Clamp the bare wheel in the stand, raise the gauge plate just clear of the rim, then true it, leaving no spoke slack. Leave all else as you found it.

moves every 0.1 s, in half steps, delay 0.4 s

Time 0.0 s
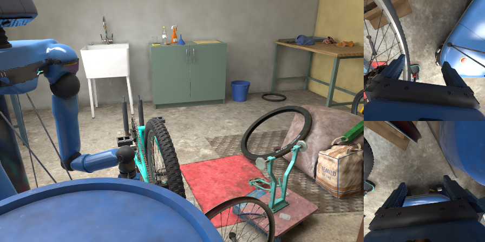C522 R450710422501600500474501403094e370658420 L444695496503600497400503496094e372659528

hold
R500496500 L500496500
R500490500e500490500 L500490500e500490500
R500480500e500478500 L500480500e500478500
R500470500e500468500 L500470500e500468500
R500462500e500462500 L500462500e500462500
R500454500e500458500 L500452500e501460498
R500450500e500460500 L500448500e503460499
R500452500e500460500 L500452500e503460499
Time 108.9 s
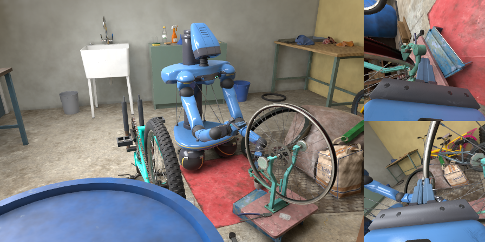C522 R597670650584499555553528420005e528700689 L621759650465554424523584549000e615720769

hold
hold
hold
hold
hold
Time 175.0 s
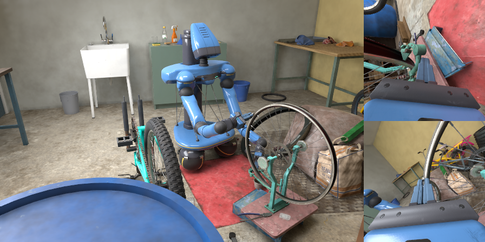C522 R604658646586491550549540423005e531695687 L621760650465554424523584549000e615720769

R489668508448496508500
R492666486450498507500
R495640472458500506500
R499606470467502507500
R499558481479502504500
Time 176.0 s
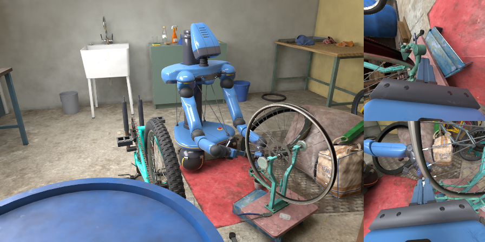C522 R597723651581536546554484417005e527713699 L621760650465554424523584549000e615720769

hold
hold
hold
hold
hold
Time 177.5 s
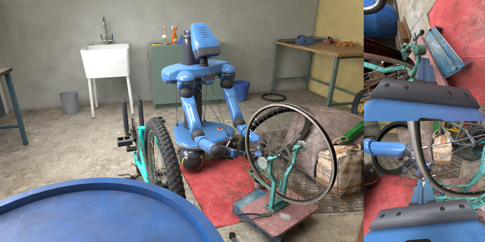C522 R597723651581536546554484417005e527713699 L621760650465554424523584549000e615720769

hold
hold
hold
hold
hold
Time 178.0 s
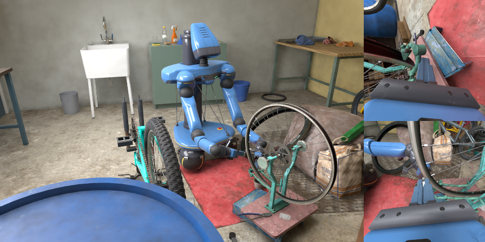C522 R597723651581536546554484417005e527713699 L621760650465554424523584549000e615720769

hold
hold
hold
hold
hold
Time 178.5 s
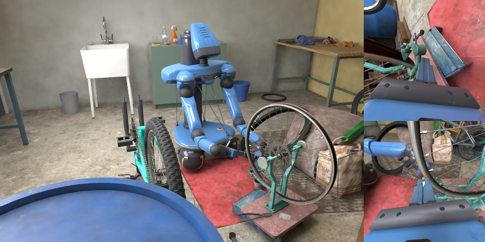C522 R597723651581536546554484417005e527713699 L621760650465554424523584549000e615720769

hold
hold
hold
hold
hold
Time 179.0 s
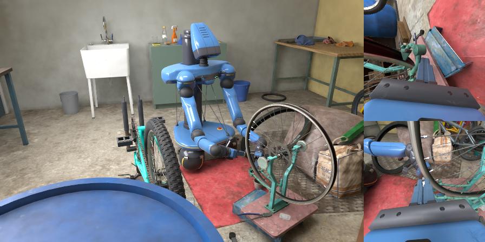C522 R597723651581536546554484417005e527713699 L621760650465554424523584549000e615720769

hold
hold
hold
hold
hold
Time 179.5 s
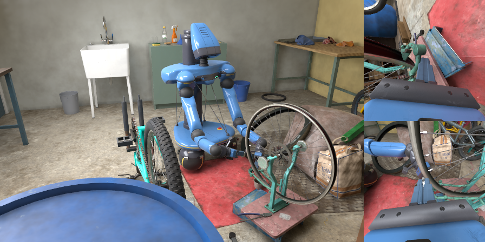C522 R597723651581536546554484417005e527713699 L621760650465554424523584549000e615720769

hold
hold
hold
hold
hold
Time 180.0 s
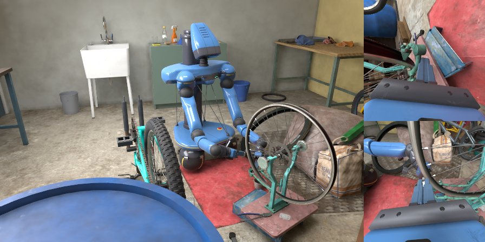C522 R597723651581536546554484417005e527713699 L621760650465554424523584549000e615720769

hold
hold
hold
hold
hold
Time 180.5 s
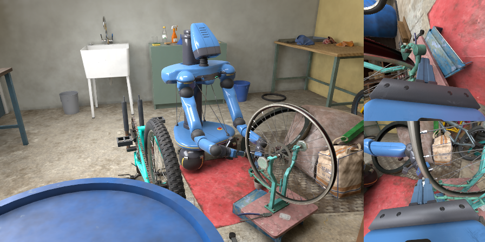C522 R597723651581536546554484417005e527713699 L621760650465554424523584549000e615720769

hold
hold
hold
R496474507510500499500
R493448512518498496500
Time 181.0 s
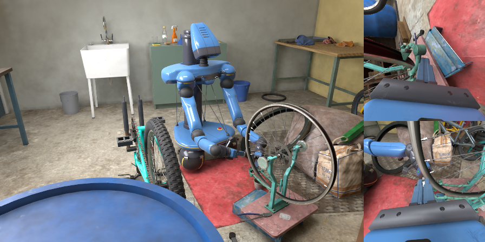C522 R597723651581536546554484417005e527713699 L621760650465554424523584549000e615720769

R501446519517498498500
R512458520514498499500
R514476517510498499500
R511492509
R506490506505500498500
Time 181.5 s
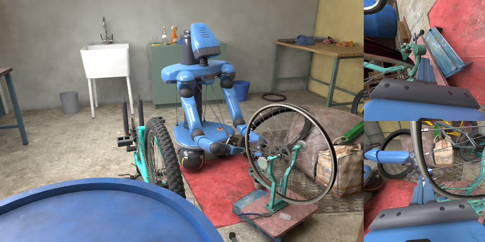C522 R597714653581530550554491416005e527713699 L621760650465554424523584549000e615720769

R502476505508500498500
R502458505514500496500
R500442504518500496500
R501434503520500497500
R503436502522502498500
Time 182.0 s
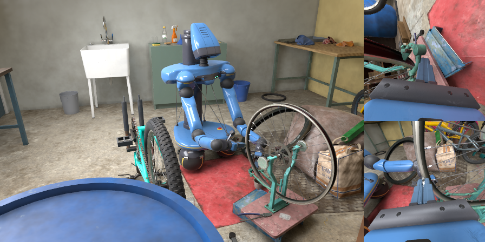C522 R598708656581526552554497416005e527713699 L621760650465554424523584549000e615720769

R504452500517502498500
R505468498511500497500
R504486500
R501498498
R492502493
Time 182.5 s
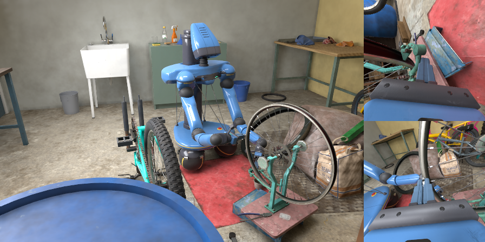C522 R598691656582515555554511416005e528709696 L621760650465554424523584549000e615720769

R485504485499502502500
R494510478491506511500
R512516475482508520500
R521518475479510525500
R521518475478510527500
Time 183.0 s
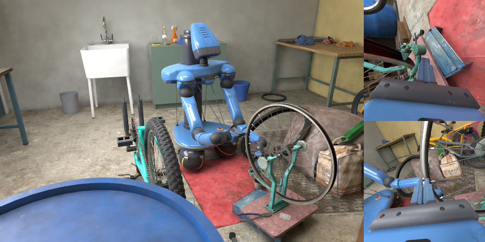C522 R597689655582514555554512417005e527708695 L621760650465554424523584549000e615720769

R525508489479506530500
R528500507483500530500
R522500510490498517500
R513502505
hold
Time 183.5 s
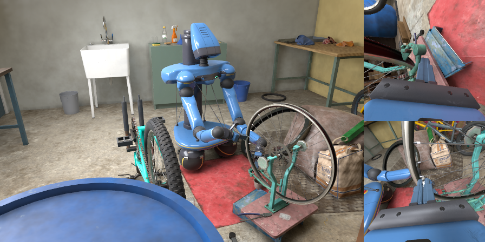C522 R602693650579542544545507411005e532703692 L621760650465554424523584549000e615720769

hold
hold
R501502498503500499500
R501500498505500498500
R503500499
R504502500
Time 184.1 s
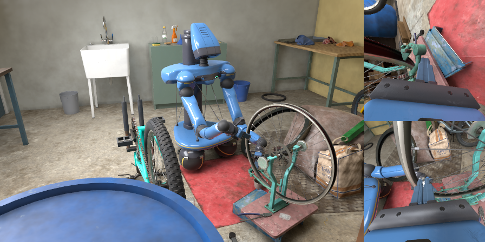C522 R605692651575550542545507411005e535701692 L621760650465554424523584549000e615720769

R505506503
R505508503
R504504500
R503502499
hold
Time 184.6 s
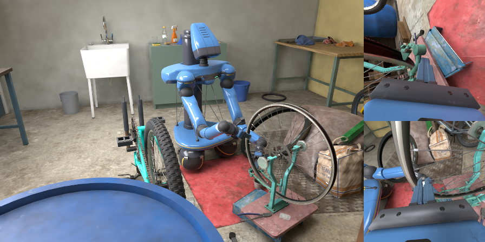C522 R606693652576549543545509411005e535701692 L621760650465554424523584549000e615720769

hold
R495502504
R492502510
R498502508
R504504505501500498500
R502506501509502484500
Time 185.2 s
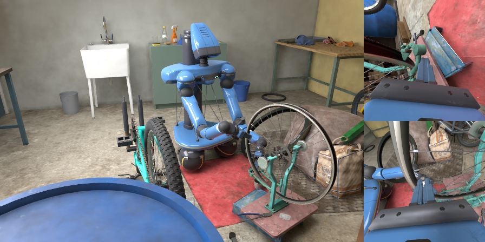C522 R607693652576549543545508411005e535702692 L621760650465554424523584549000e615720769

R498508499515502469500
R497510498518502464500
R499510497519504462500
R499510497519504462500
R498510499519504462500
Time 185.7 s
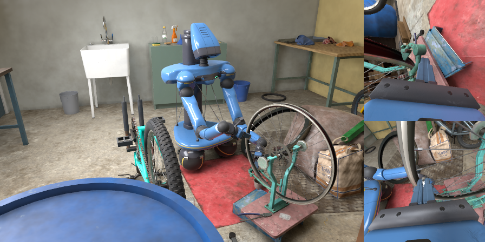C522 R606693654580541544545508411005e533706695 L621760650465554424523584549000e615720769

R500510500519504462500
R500510500518504464500
R500510500518502464500
R502510501519502462500
R502512501519504462500
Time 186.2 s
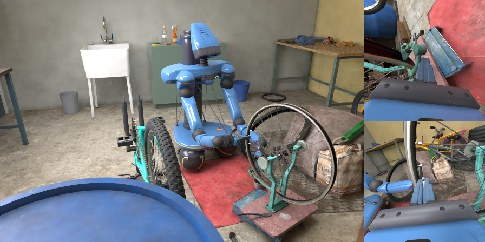C522 R605695654589502545545508411005e528714701 L621760650465554424523584549000e615720769

R503510499518504464500
R504510500519502465500
R503510502518502464500
R503510502519504462500
R503508502517504466500
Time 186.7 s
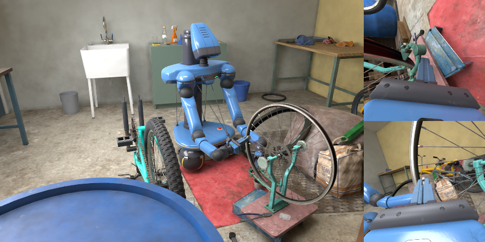C522 R604697654584463539545508411005e528718706 L621760650465554424523584549000e615720769

R504506500510502478500
R503504499
hold
hold
hold
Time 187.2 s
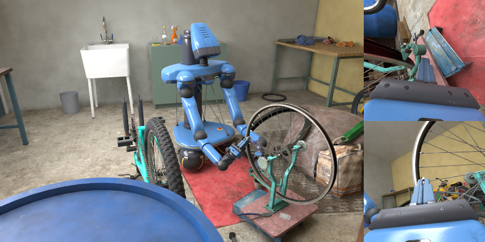C522 R605699654568432528545509411005e533718707 L621760650465554424523584549000e615720769

hold
R501504498
R501504494
R501504489
R501502489498500503500
R500498491490498522500
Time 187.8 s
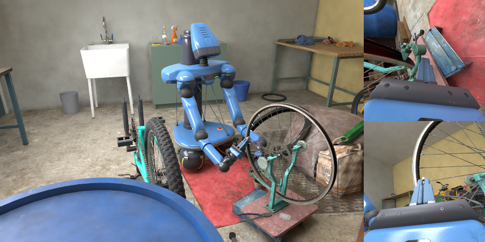C522 R605699654567431528545508411005e533717707 L621760650465554424523584549000e615720769

R497496494480496539500
R496494495475496548500
R497492496475496550500
R499490497475496548500
R501492498477496549500
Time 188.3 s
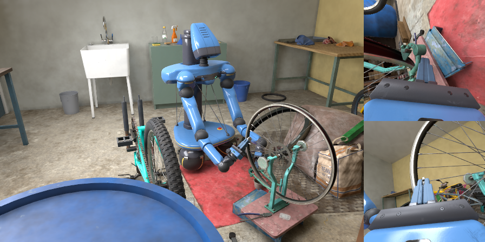C522 R605699652574441532545508411005e531716704 L621760650465554424523584549000e615720769

R503492499477496549500
R501492498475496548500
R503492499475494550500
R504492500476494551500
R506494501477496549500
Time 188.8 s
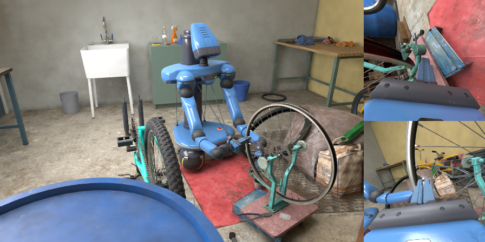C522 R605696652589490544545508411005e528713700 L621760650465554424523584549000e615720769

R506494501477496545500
R500496504484498528500
R497500510
R500504509
R503504506504498497500
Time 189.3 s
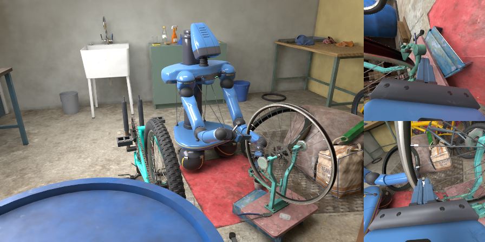C522 R606694652580541544545508411005e535703693 L621760650465554424523584549000e615720769

R502504501509500484500
R498506499515502469500
R498510499519502462500
R498510499520502461500
R498510499520504461500
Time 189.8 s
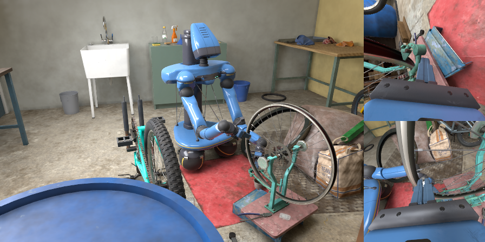C522 R606693654577548543545508411005e534704694 L621760650465554424523584549000e615720769

R500510500519504462500
R500510500519504462500
R500510500519504462500
R503510499519502462500
R503510499519502462500
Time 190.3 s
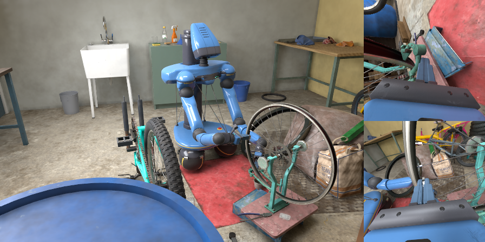C522 R605695654588510546545508411005e528713700 L621760650465554424523584549000e615720769

R504510500519504462500
R503510502519504462500
R503512502520504463500
R504510500519504462500
R506510501519504462500
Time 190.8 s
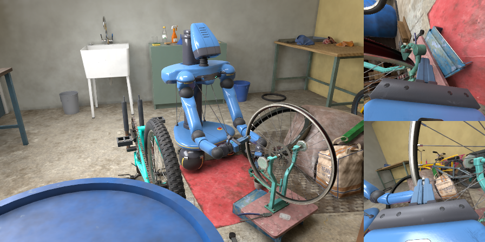C522 R604697654586471542545508411005e528718705 L621760650465554424523584549000e615720769

R504508500517502466500
R504508497512502479500
R501504494
R500504491
R501504489498500503500
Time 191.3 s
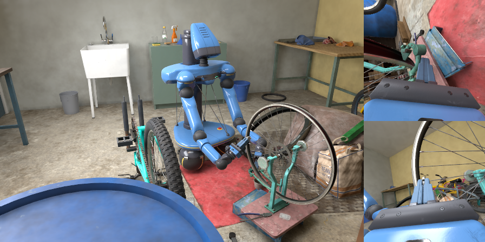C522 R605699654570435530545508411005e533718707 L621760650465554424523584549000e615720769

R500500491488498521500
R499494493480496539500
R497492496475496548500
R497492496475496550500
R497492496476496551500
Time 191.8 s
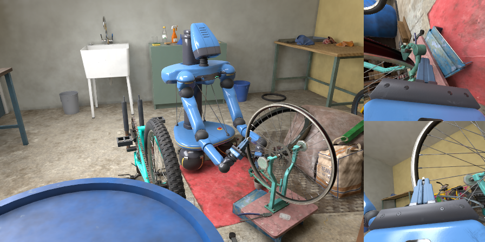C522 R605700653569433529545508411005e533716705 L621760650465554424523584549000e615720769

R499490497477496549500
R503492499475496548500
R503492499475494550500
R503492499476494551500
R504492500477496549500
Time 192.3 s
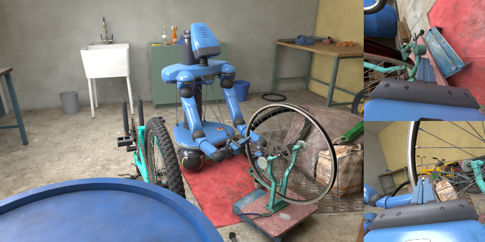C522 R605697652588479543545508411005e528715701 L621760650465554424523584549000e615720769

R506494501475496548500
R506494501476496546500
R500496504486496529500
R497500510
R500504509500500500500
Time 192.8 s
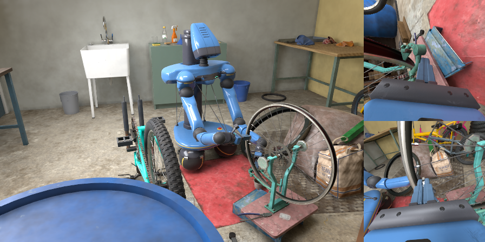C522 R606694652583532545545508411005e533705694 L621760650465554424523584549000e615720769

R503504506502500497500
R502504501509502484500
R498506499515502469500
R498510499519502462500
R498510499520502461500
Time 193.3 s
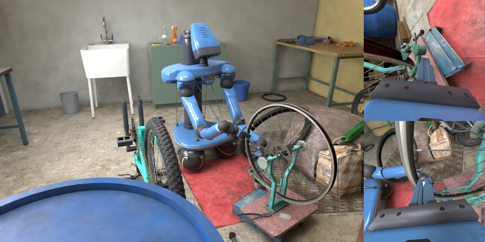C522 R606693654576550543545508411005e535703693 L621760650465554424523584549000e615720769

R498508499520504461500
R500510500519504462500
R501510498519502462500
R501510498520502461500
R502510501519504462500
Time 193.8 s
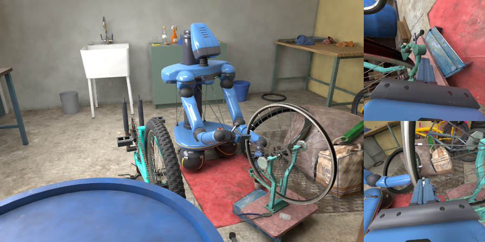C522 R605694654587519546545508411005e529711698 L621760650465554424523584549000e615720769

R502510501519504462500
R503510502519504462500
R504510500519504462500
R504512500519504462500
R504510500519504462500
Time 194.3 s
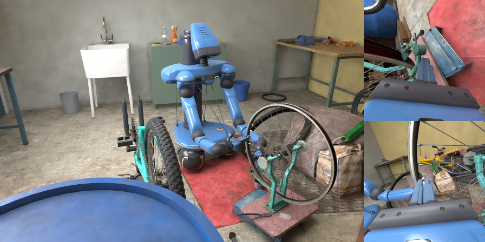C522 R604696654588479543545508411005e527717704 L621760650465554424523584549000e615720769

R506510501519502462500
R506510501518502464500
R504506500512502479500
hold
hold
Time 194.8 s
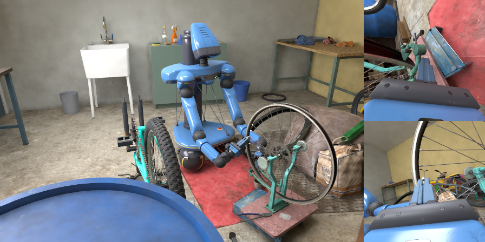C522 R605699654575442533545508411005e531718707 L621760650465554424523584549000e615720769

hold
hold
hold
hold
R502504497
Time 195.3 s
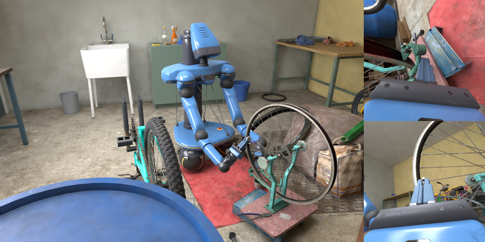C522 R605699654566431528545508411005e533717707 L621760650465554424523584549000e615720769

R501504494
R501504489
R501504489
R499508490
R493512492
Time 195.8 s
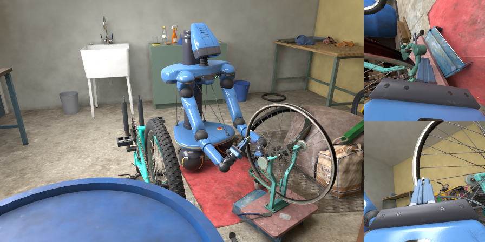C522 R605700654567431528546508411005e534717706 L621760650465554424523584549000e615720769

R490514492
R488512493499500502500
R479506488493500512500
R473500487486498524500
R481502494483496530500
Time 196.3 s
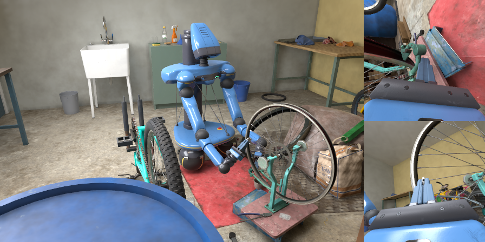C522 R604701652567431528545508411005e534714703 L621760650465554424523584549000e615720769

R490506501482496529500
R495508504481496526500
R496510507481494526500
R494510506482494529500
R494508503482496529500
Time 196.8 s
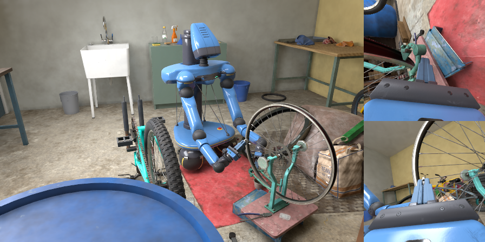C522 R599702650577447536546507411005e528716702 L621760650465554424523584549000e615720769

R494508503481496526500
R494510503481496526500
R494510503480494528500
R493508505480494528500
R493508505481496526500
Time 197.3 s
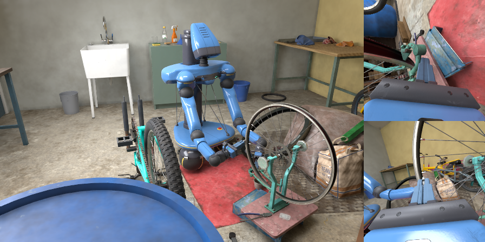C522 R598704652585477547548503413005e525715701 L621760650465554424523584549000e615720769

R495510504483496527500
R502508508484494525500
R511506513484494521500
R514504512490498513500
R511498509500500504500
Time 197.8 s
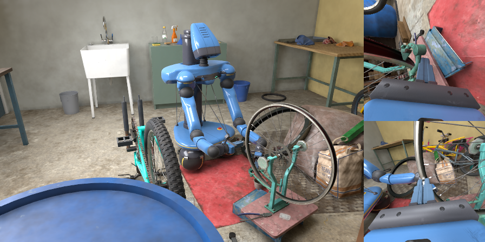C522 R596706653585509552552499415005e525713699 L621760650465554424523584549000e615720769

R506466506513500498500
R501426503524500495500
R504388497533502493500
R510364487542502494500
R517356473545504493500
